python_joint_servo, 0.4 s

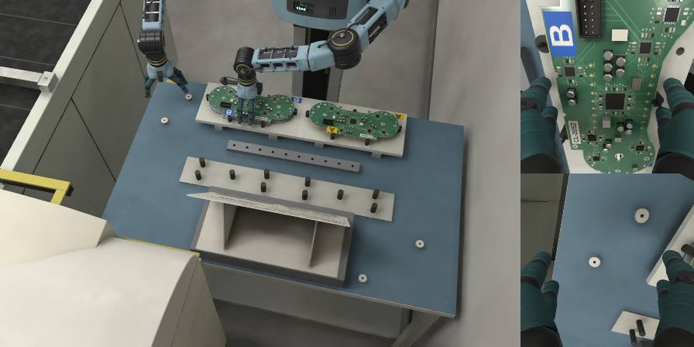R joints 75 91 -82 107 88 -83 -95, 395 -459 122, 1 1 -100, -35 94 0, 112, tips 18 -66 131, 19 66 131, -19 66 131, -19 -66 131. L joints 86 -20 -105 67 91 -77 88, 365 -176 63, 1 1 -100, -100 -1 -1, 112, tips 19 67 131, 19 -66 131, -19 -66 131, -19 66 131. Torso joints 741. Base. Camera 1442 158 1526, -49 -14 -86, -23 97 -3
right.servo_j([1.312, 1.591, -1.427, 1.859, 1.543, -1.451, -1.662])
right.gripper.move(0.112)
right.move_thumb(0.018, -0.066, 0.131)
right.move_index(0.019, 0.066, 0.131)
right.move_middle(-0.019, 0.066, 0.131)
right.move_ring(-0.019, -0.066, 0.131)
left.servo_j([1.504, -0.348, -1.831, 1.167, 1.597, -1.339, 1.534])
left.gripper.move(0.112)
left.move_thumb(0.019, 0.067, 0.131)
left.move_index(0.019, -0.066, 0.131)
left.move_middle(-0.019, -0.066, 0.131)
left.move_ring(-0.019, 0.066, 0.131)
torso.move(0.741)
base.move(0.000, 0.000, 0.000)

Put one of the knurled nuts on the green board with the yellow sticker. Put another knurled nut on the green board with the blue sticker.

right.move_ring(-0.019, -0.065, 0.132)
left.servo_j([1.582, -0.323, -1.744, 1.214, 1.634, -1.422, 1.545])
left.move_thumb(0.019, 0.066, 0.131)
